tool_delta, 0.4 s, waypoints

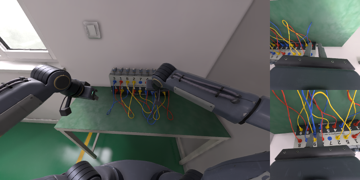R 116 358 405, 5 82 57, -100 0 8, 11. L -216 341 327, 10 87 49, -98 0 19, 22. Base. Camera 1334, 0 66 75, 100 0 0

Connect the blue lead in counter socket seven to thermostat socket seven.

R448579524498499499489 L503504497500500500500 B500500500
